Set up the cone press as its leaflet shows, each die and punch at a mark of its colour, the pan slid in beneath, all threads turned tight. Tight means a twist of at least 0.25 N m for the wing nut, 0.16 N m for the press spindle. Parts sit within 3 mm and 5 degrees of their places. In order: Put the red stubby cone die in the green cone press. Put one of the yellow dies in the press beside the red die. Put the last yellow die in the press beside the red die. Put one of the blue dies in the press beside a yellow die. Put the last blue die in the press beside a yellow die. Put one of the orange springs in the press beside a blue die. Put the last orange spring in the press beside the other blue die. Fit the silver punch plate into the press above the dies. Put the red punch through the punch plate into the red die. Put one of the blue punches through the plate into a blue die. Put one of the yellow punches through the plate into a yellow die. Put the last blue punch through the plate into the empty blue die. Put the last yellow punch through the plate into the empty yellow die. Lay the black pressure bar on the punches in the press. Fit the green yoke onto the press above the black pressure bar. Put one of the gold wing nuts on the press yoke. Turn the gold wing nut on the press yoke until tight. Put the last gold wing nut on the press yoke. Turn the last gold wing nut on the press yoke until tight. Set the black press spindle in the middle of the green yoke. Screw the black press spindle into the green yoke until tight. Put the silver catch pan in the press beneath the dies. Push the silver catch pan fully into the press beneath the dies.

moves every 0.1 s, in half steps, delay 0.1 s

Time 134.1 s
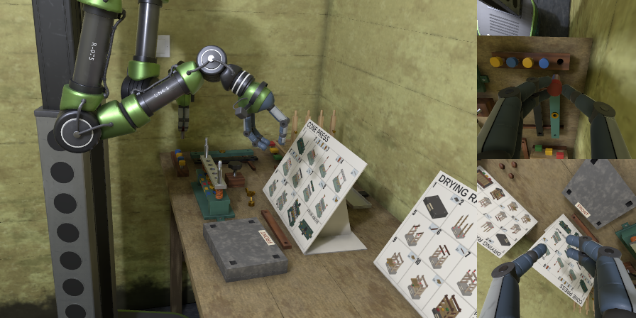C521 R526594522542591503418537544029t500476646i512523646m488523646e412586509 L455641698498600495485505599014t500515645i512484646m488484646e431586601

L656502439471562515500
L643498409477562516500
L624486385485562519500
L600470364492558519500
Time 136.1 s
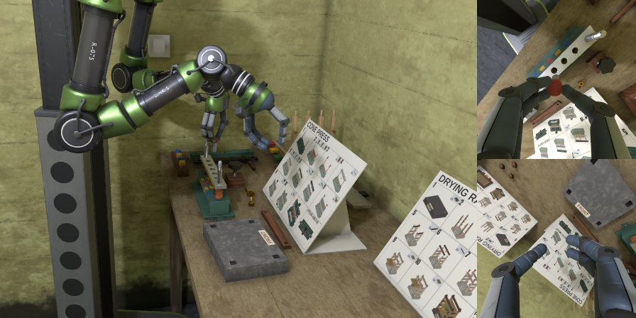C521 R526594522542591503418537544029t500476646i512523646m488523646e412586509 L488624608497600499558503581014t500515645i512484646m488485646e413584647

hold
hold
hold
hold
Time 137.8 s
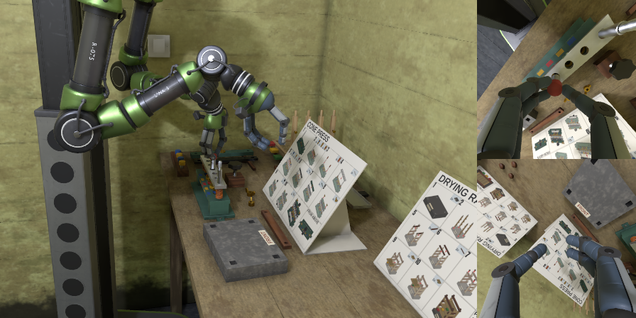C521 R526594522542591503418537544029t500476646i512523646m488523646e412586509 L487636607497600497559504581014t500515645i512484646m488485646e412583649

L498514499
L498514499
L500514500
L500514500
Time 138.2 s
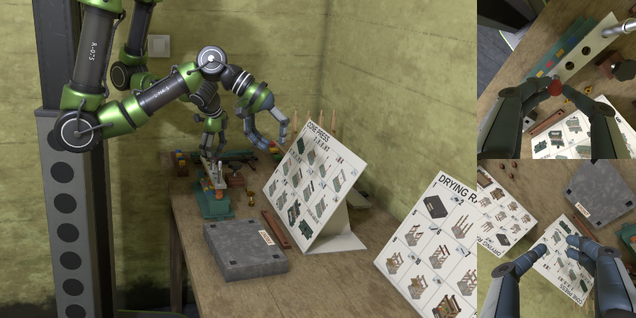C521 R526594522542591503418537544029t500476646i512523646m488523646e412586509 L487638607497600497559504581014t500515645i512485646m488485646e412583649

L500512500
L500512500
L500512500
L500514500
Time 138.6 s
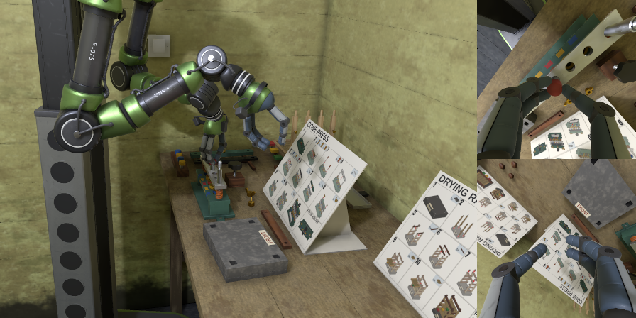C521 R526594522542591503418537544029t500476646i512523646m488523646e412586509 L487641607497600497559504581014t500515645i512484646m488485646e412583649

L500514500
L500514500
L500514500
L500514500
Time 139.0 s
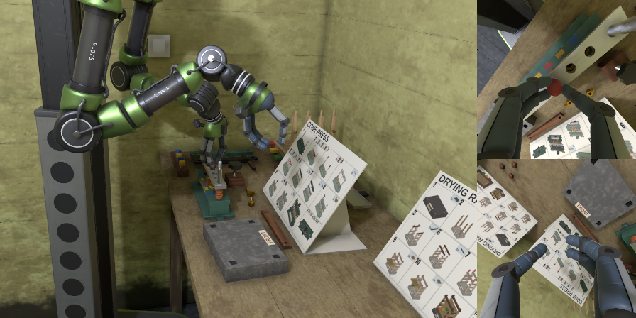C521 R526594522542591503418537544029t500476646i512523646m488523646e412586509 L487643607497600497559504581014t500515645i512484646m488485646e412583649

L500512500
hold
hold
hold
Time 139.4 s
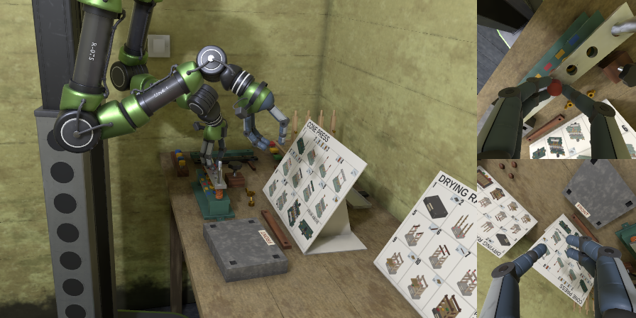C521 R526594522542591503418537544029t500476646i512523646m488523646e412586509 L487645607497600497559504581013t500515645i512484646m488485646e412583649

Lt500491497i500510496m500509497
L500494500t500497499i500504499m500503499
L500466500t500501500i500499500m500499500
L501430503t500502500i500498500m500498500
L504388512502496501500t500503500i500497500m500497500
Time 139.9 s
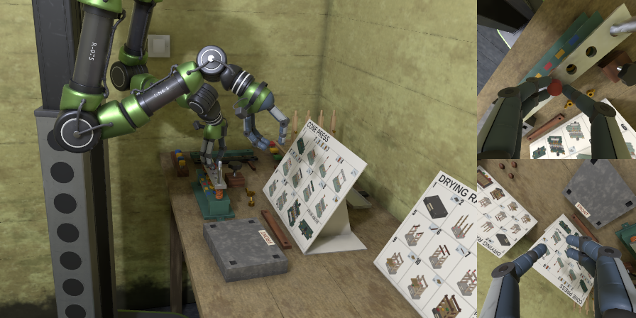C521 R526594522542591503418537544029t500476646i512523646m488523646e412586509 L488643607497600497559504581017t500517645i512483647m488483646e412583649

L508360529504490500500t500504500i500496500m500496500
L517354559508480498500t500512500i500488500m500488500
L525366590509470497500t500515500i500485500m500486500
L535398623515458495500i500488500m500488500
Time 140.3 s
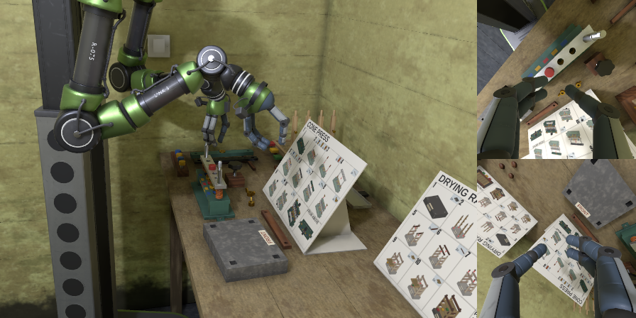C521 R526594522542591503418537544029t500476646i512523646m488523646e412586509 L490620614499600500552501585037t500527645i512473647m488474647e411584644

L537432648518448495500
L533464667519438496500
L522488676519432496500
L502508677517424496500
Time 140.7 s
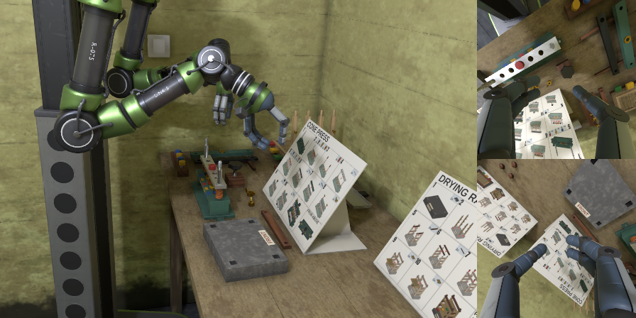C521 R526594522542591503418537544029t500476646i512523646m488523646e412586509 L495612635500600506529494595050t500534645i512467647m488467647e411585635

L482520679516418498500
L459530674513410499500
L437538667510404499500
L414546654507398497500
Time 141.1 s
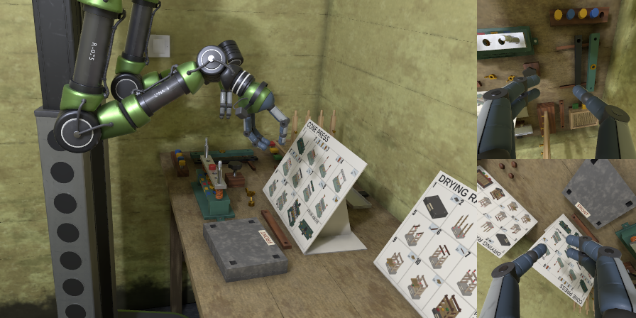C521 R526594522542591503418537544029t500476646i512523646m488523646e412586509 L493614662497599512486488598050t500534645i512467647m488467646e416587623

L394552638502394497500
L377560613499390494500
L364566588497388493500
L357576560495388490500
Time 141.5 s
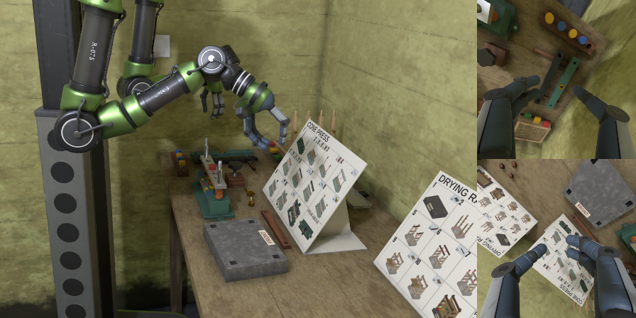C521 R526594522542591503418537544029t500476646i512523646m488523646e412586509 L478622683493599508435489575050t500534645i512467647m488467646e424588616

L355586537494390487500
L366604516494402487500
L386622503494418487500
L421622497495444492500
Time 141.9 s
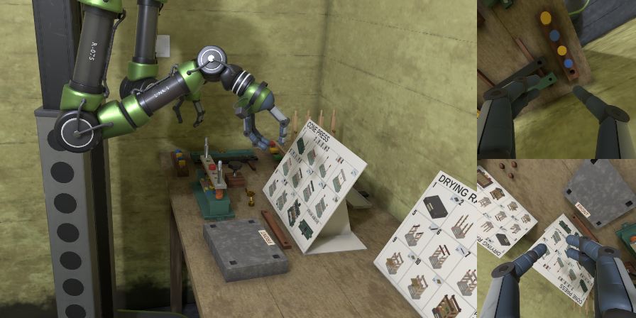C521 R526594522542591503418537544029t500476646i512523646m488523646e412586509 L457636689498600502404497529050t500534645i512467647m488467646e429588611

L456610495498466496500
L481574497
hold
L496516500
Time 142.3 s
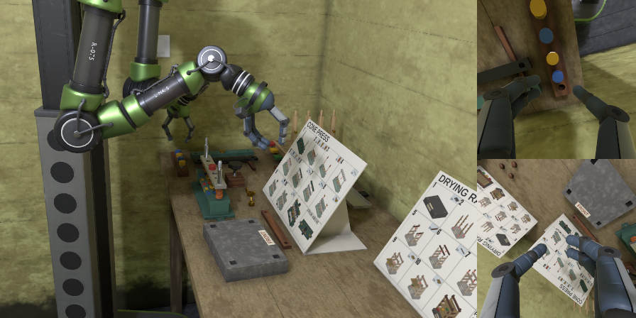C521 R526594522542591503418537544029t500476646i512523646m488523646e412586509 L449652688501600500401501511050t500534645i512467647m488467646e432588608

hold
hold
hold
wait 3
L496522500t500495500i500505500m500505500
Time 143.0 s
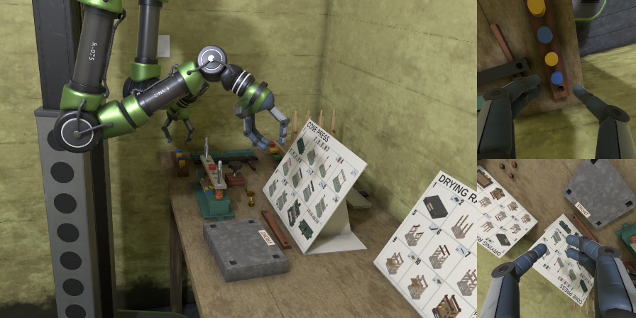C521 R526594522542591503418537544029t500476646i512523646m488523646e412586509 L449653688500600500401500510050t500534645i512467647m488467646e432588608

L493544500
L493558500i500505500m500505500
L497558501t500495500i500505500m500505500
L498542499t500495500i500505500m500505500
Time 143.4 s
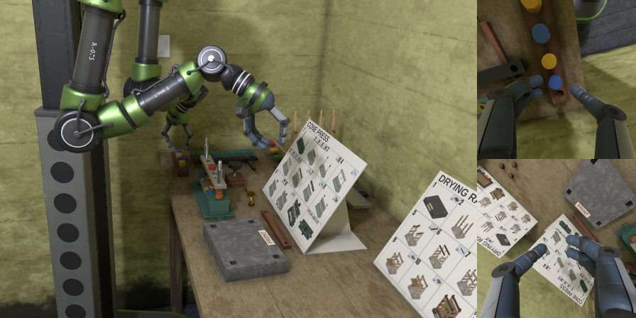C521 R526594522542591503418537544029t500476646i512523646m488523646e412586509 L448659688500600500401500510041t500530645i512471647m488472647e432588609

L500524500i500505500m500505500
Lt500496500i500505500m500505500
Lt500496500i500505500m500505500
Lt500496500i500505500m500505500
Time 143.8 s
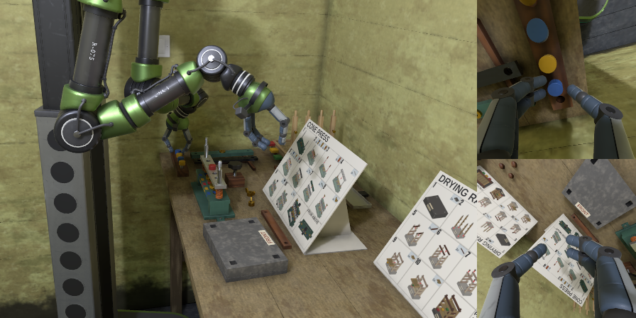C521 R526594522542591503418537544029t500476646i512523646m488523646e412586509 L448663689500600500401500510030t500524645i512477647m488477647e432588610

Lt500496500i500505500m500505500
Lt500496500i500505500m500505500
Lt500496500i500505500m500505500
Lt500496500i500505500m500505500
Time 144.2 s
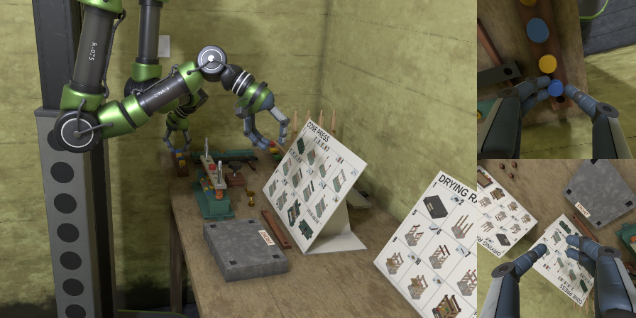C521 R526594522542591503418537544029t500476646i512523646m488523646e412586509 L448663689500600500401500510019t500520645i512483647m488483647e432588610

Lt500501500i500505500m500502500
Lt500497499i500503499m500502499
Lt500491496i500506497m500507497
Lt500484494i500510496m500510496
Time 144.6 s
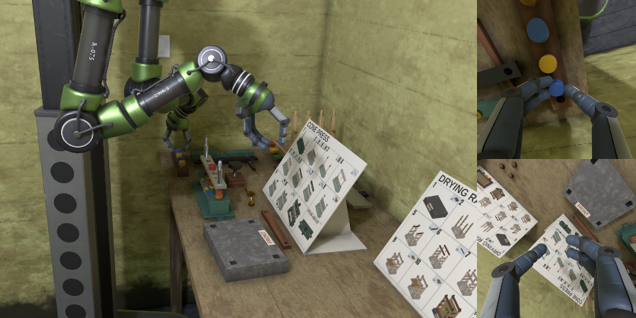C521 R526594522542591503418537544029t500476646i512523646m488523646e412586509 L448663689500600500401500510017t500519645i512486647m488485647e432588610

Lt500486494i500509496
Lt500487495i500510496m500510496
Lm500511496
L498494499i500511496
L498474499
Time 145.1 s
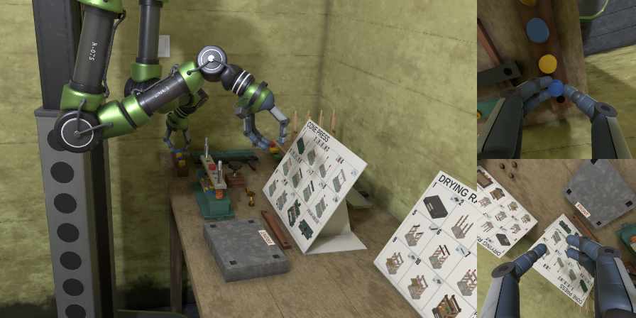C521 R526594522542591503418537544029t500476646i512523646m488523646e412586509 L448664689500600500401500510014t500517644i512486646m488485646e432588610

L498450499t500487495
L503418499500502500500m500512495
L514394497502508501500i500512495
L545382489504520500500
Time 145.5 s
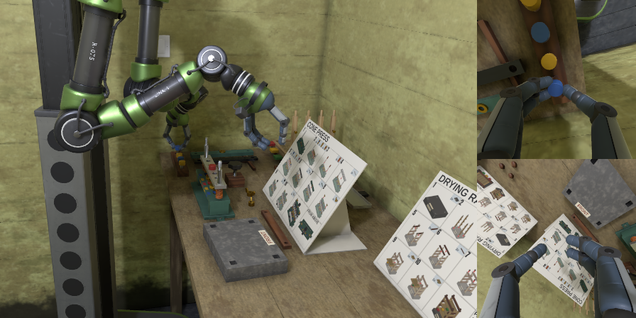C521 R526594522542591503418537544029t500476646i512523646m488523646e412586509 L449658689500600500401500510014t500517644i512486646m488485646e432588608

L582384480510536499500
L619402470514552500500
L644422465519562500500
L658438459520568499500
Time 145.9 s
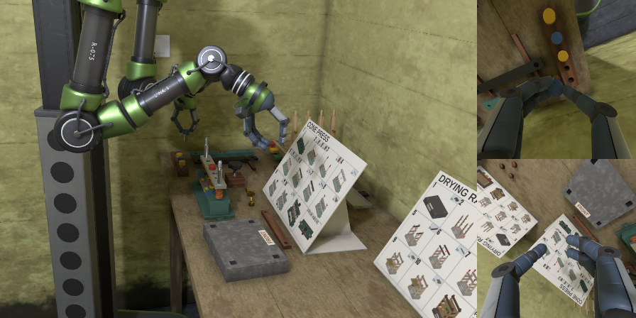C521 R526594522542591503418537544029t500476646i512523646m488523646e412586509 L459640686500600505403499525014t500517644i512486646m488485646e427588608

L663446455520572499500
L662452445518574498500
L659456434517576496500
L653460418515580495500
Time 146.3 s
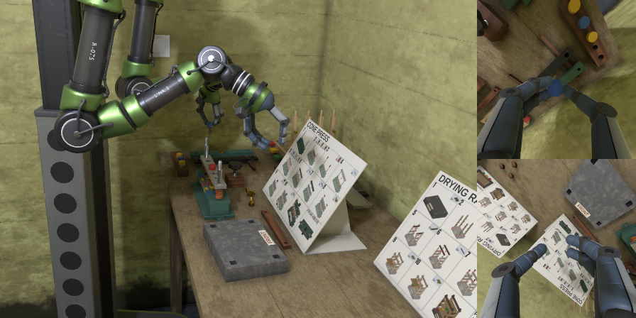C521 R526594522542591503418537544029t500476646i512523646m488523646e412586509 L483631680503599515419494558014t500517644i512486646m488485646e423588616

L647464405510582495500
L634468389508584495500
L618472374505584496500
L588476357501586498500
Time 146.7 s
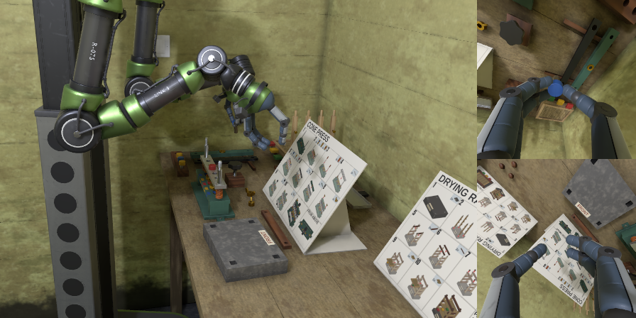C521 R526594522542591503418537544029t500476646i512523646m488523646e412586509 L507625667512597519450489586014t500517644i512486646m488485646e426589623

L555480342496586502500
L504490343491580506500
L453500352487572513500
L401516384485558519500
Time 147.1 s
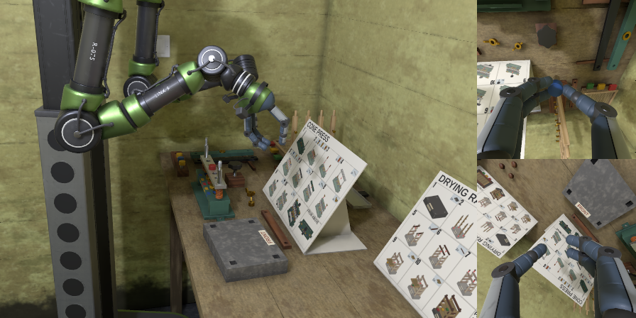C521 R526595522542591503418537544029t500476646i512523646m488523646e412586509 L517622641518598511498489599014t500517644i512486646m488485646e423589629

L366526416483544522500
L345534445484532525500
L342540464485522523500
L370546480489514521500
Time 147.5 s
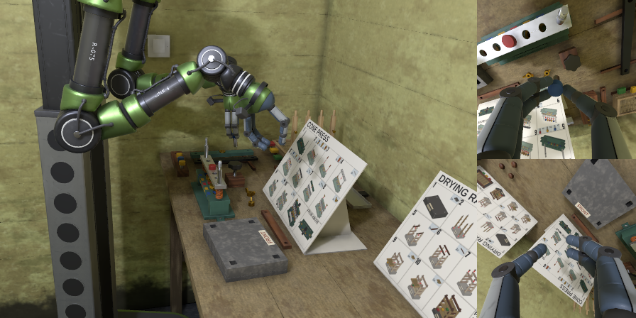C521 R526595522542591503418537544029t500476646i512523646m488523646e412586509 L501625628509600501520497598014t500517644i512486646m488485646e411585635

L407550490493510515500
L447540494
L473526497497502505500
hold
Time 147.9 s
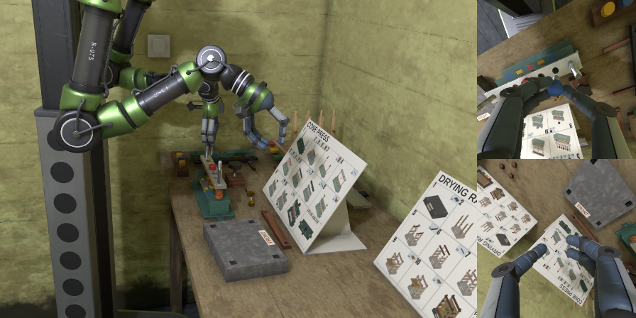C521 R526594522542591503418537544029t500476646i512523646m488523646e412586509 L483632625500600496527503596014t500517644i512486646m488485646e399579643

hold
L498500499
hold
hold
hold
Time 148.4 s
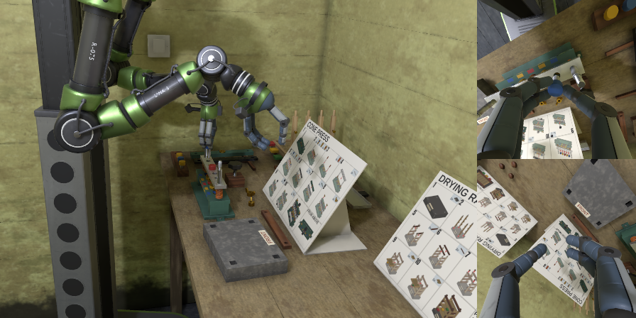C521 R526594522542591503418537544029t500476646i512523646m488523646e412586509 L482633625499600495527505596014t500517644i512486646m488485646e398579643

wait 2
L500502500
L500506500
L500510500502500501500
L498512499
L498514499
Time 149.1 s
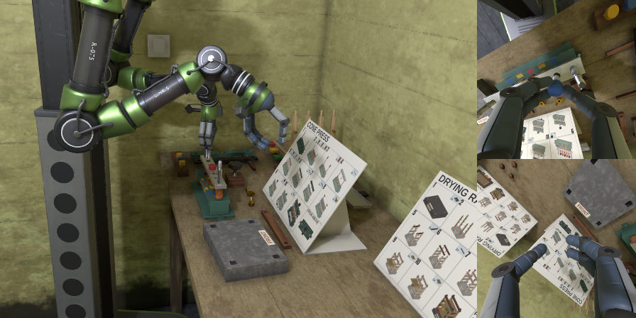C521 R526594522542591503418537544029t500476646i512523646m488523646e412586509 L482634625499600496527505596014t500517644i512486646m488485646e398579643

L497514501
L499514502
L499514502
L500514500
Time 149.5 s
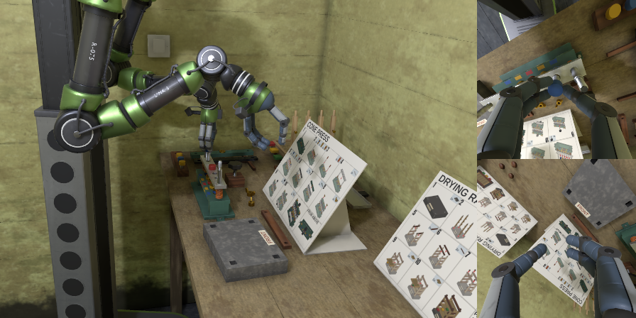C521 R526594522542591503418537544029t500476646i512523646m488523646e412586509 L482636625499600496527504596014t500517644i512486646m488485646e399579643

L498514499
L498514499
L500514500
L500514500
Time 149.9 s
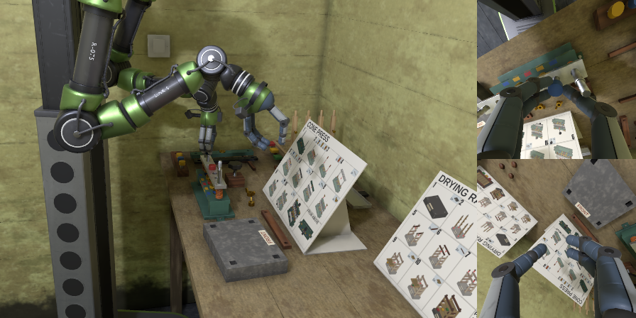C521 R526594522542591503418537544029t500476646i512523646m488523646e412586509 L482639625499600496527504596014t500517644i512486646m488485646e399579643

L500514500
L500516500
L498514499
L498514499
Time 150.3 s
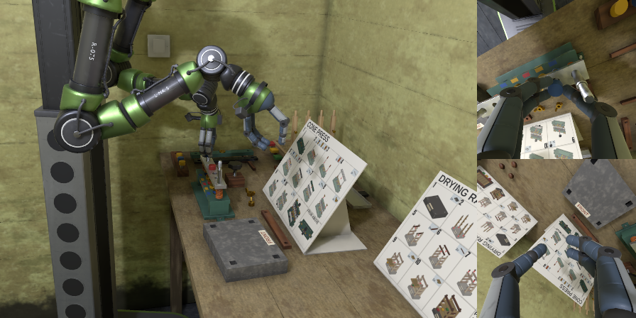C521 R526594522542591503418537544029t500476646i512523646m488523646e412586509 L482641625499600496527504596014t500517644i512486646m488485646e399579643

L498514499
L500514500
L500514500
L500512500
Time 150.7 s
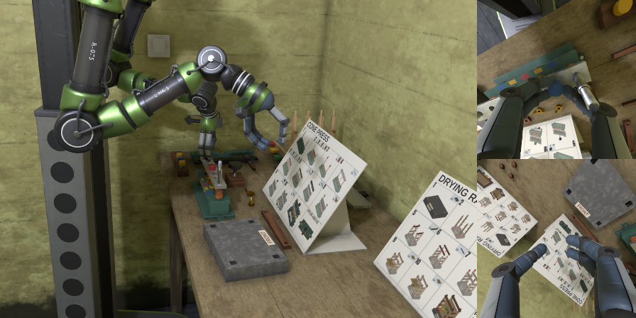C521 R526594522542591503418537544029t500476646i512523646m488523646e412586509 L482644625499600496527504596014t500517644i512486646m488485646e399579643

hold
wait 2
Lt500490497i500509497m500510497
L500496500t500497499i500503499m500503499
L500476500t500501500i500499500m500499500
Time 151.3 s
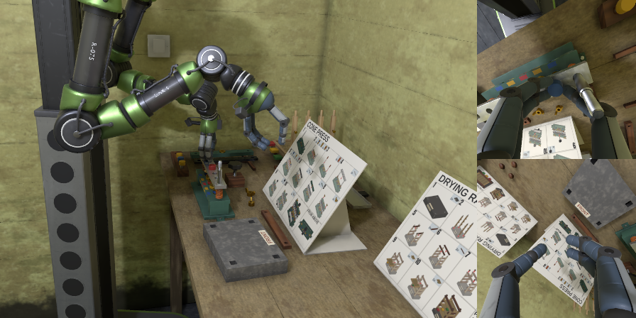C521 R526594522542591503418537544029t500476646i512523646m488523646e412586509 L482645625499600496527504596014t500517644i512486646m488485646e399579643

L500454500t500502500i500498500m500498500
L504432500500506500500t500503500i500497500m500497500
L517424504500514500500i500497500m500497500
L550436518503538499500i500495500m500496500
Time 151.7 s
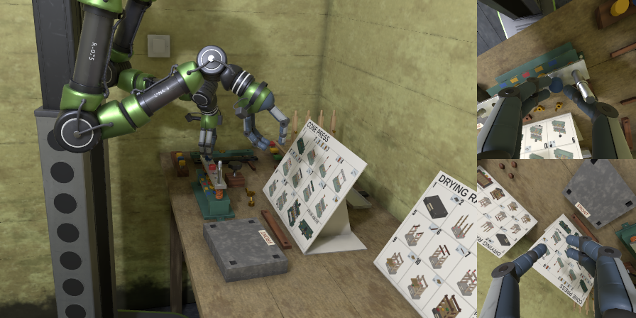C521 R526594522542591503418537544029t500476646i512523646m488523646e412586509 L483640625499600496528504596018t500519645i512484647m488483647e399579643

L586454537504560498500t500501501
L610464566505574496500t500502501
L613470590505572496500
L594480594506556494500i500499500m500499500
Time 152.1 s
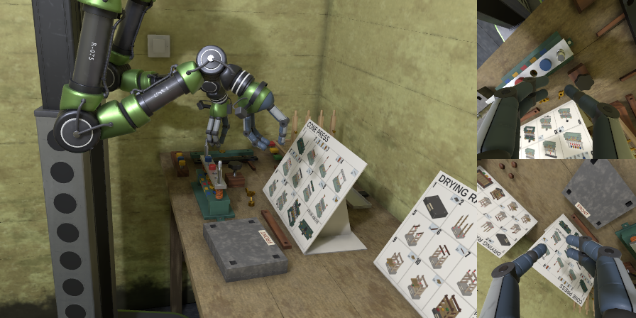C521 R526594522542591503418537544029t500476646i512523646m488523646e412586509 L493631629498600497551504586025t500521645i512479647m488479647e401582635

L567494584506538494500
L538502556
hold
hold
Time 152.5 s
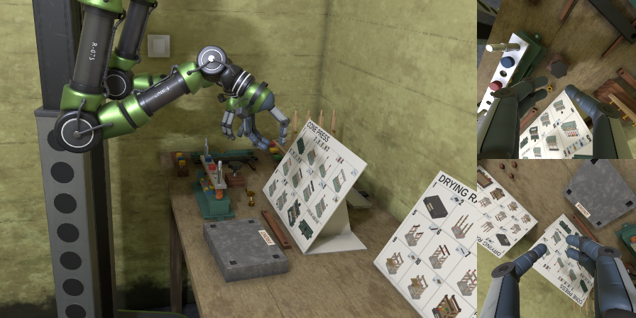C521 R526595522542591503418537544029t500476646i512523646m488523646e412586509 L505629642499600499571501570026t500522646i512479647m488479647e408585624

L500500504
hold
hold
B500501501
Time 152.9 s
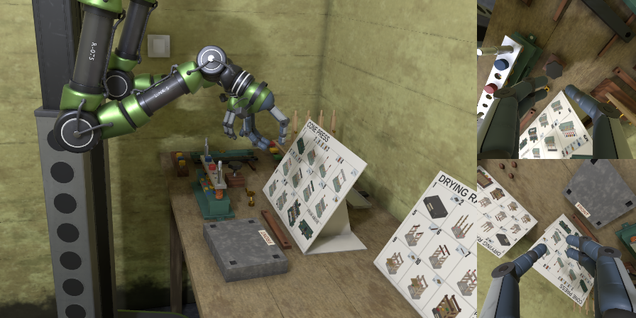C521 R526594522542591503418537544029t500476646i512523646m488523646e412586509 L506630644500600500572500570026t500522646i512479647m488479647e408585623

B496508509
B489520523
B480533538
B474542549
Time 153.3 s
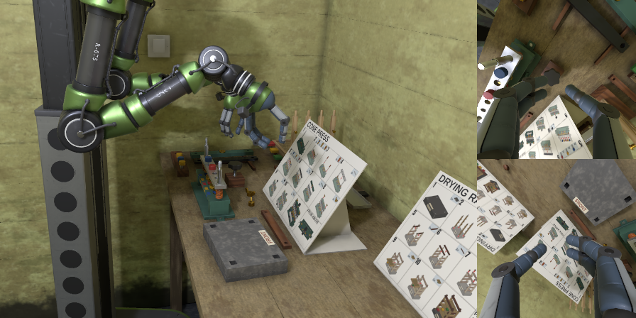C521 R526595530542591506416536541029t500476646i512523646m488523646e412586513 L501629651500600501569500573026t500522646i512478647m488479647e405585627

B471548555
B471548556
B474543550
B480532539
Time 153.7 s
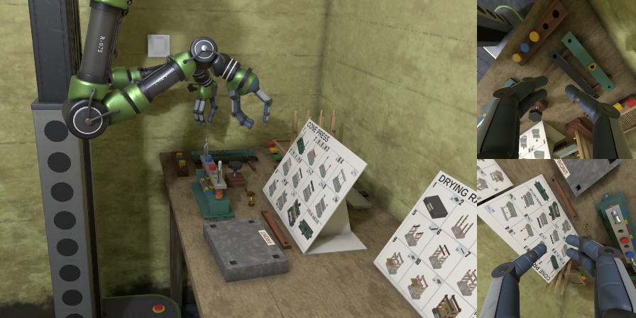C521 R517594571541591511411537526029t500476646i512523646m488523646e409586531 L473630685500600500556500583026t500522646i512478647m488479647e384585642

B488519524
hold
hold
hold
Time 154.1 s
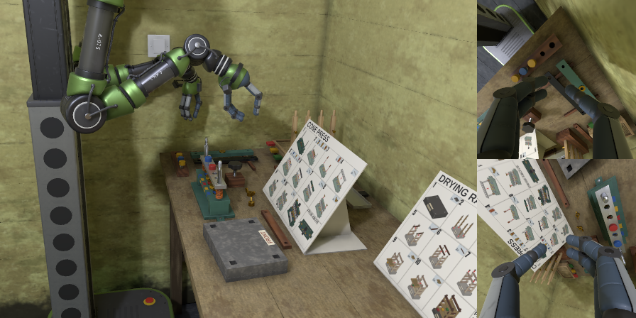C521 R513594582540591514410537522029t500476646i512523646m488523646e406586541 L462629694501600500551500586026t500522646i512478647m488479647e373585650

hold
hold
hold
hold
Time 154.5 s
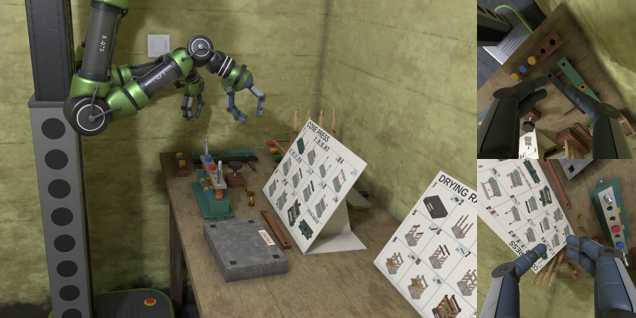C521 R514595582540591514409536522029t500476646i512523646m488523646e407586540 L463630694500600500551500586026t500522646i512478647m488479647e374585649

hold
hold
hold
hold
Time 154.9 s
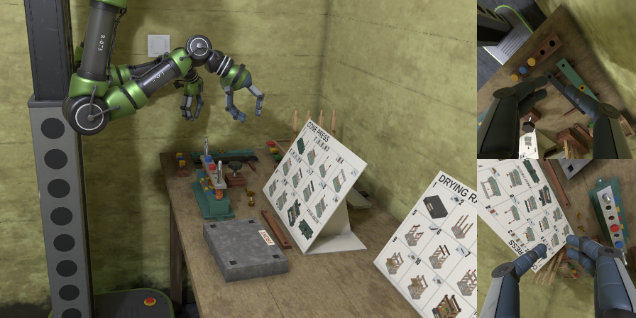C521 R514594582540591514409537522029t500476646i512523646m488523646e407586540 L463630694500600500551500586026t500522646i512478647m488479647e374585649

hold
hold
L485514486500512500500t500507500i500494500m500494500
L474528466500528500500t500512500i500488500m500488500
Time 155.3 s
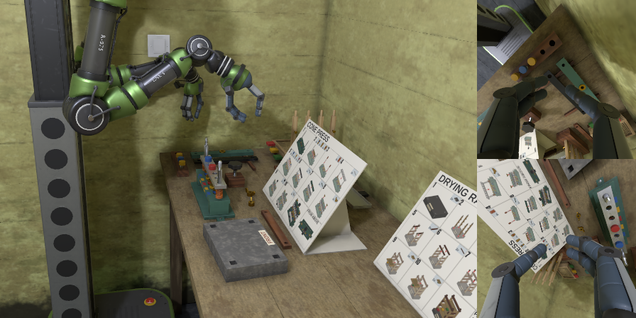C521 R514594582540591514409537522029t500476646i512523646m488523646e407586540 L463630694500600500552500585028t500523646i512478647m488478647e373585649

L458550444500546500500
L446564429500558500500
L444582428498558499500
L452592438498552499500
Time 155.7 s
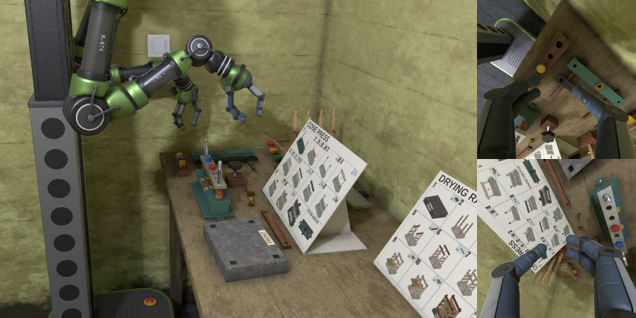C521 R514594582540591514409537522029t500476646i512523646m488523646e407586540 L457637686499600500570500571049t500534646i512467647m488467647e364581647

L467590459498534499500
L481578478
L492552490
hold
